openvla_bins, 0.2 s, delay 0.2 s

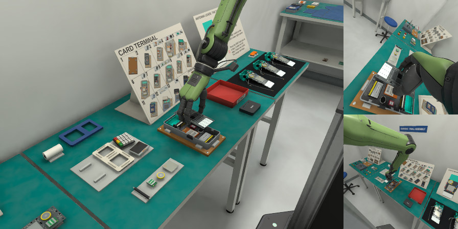R 72 2 886, 1 81 59, -69 43 -58, 55, tips 15 12 125, 23 82 125, 6 82 125, -10 43 56. Base. Camera 1443, 0 -82 -57

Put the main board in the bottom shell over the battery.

128 128 129 128 128 128 107 128 128 128 128 128 128 128 128 128 128 128 128 111 128 132
